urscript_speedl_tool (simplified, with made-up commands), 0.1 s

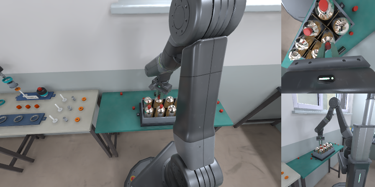R 121 592 493, 0 100 0, -74 0 67, 18. Base. Camera 745, 0 75 66, 100 0 0

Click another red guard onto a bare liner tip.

speedl(in_tool([0.000, 0.000, 0.000, 0.00, 0.00, 0.00]), a=5)
rq_move(171)
set_base([0.000, 0.000, 0.00])
